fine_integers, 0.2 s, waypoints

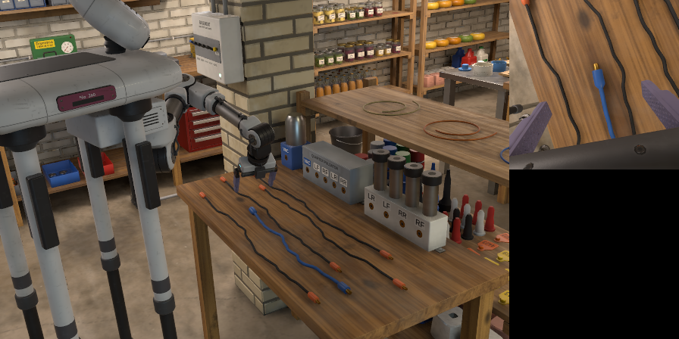R 573 -26 125, 14 41 -90, 93 -37 -2, 110. Base. Camera -484 -1316 858, 59 71 -38, 75 -66 -6
57336,-2649,12537,-23429,-15824,-5169,11000,0,0,0

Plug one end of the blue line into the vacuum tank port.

57336,-2649,9537,-23477,-15833,-5107,6600,9,-32,1
